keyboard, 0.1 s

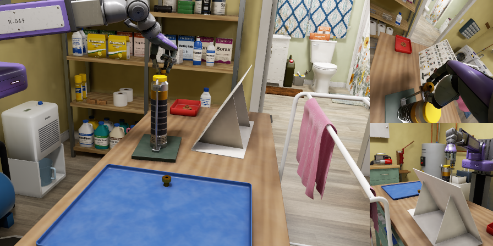R -69 218 1138, -1 100 0, 77 1 63, 20, tips 14 31 121, 23 65 122, 6 66 122, -8 30 71, -16 31 62. Base. Camera 503, 2 34 94, 100 -5 0

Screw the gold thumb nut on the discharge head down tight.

> e11 x15
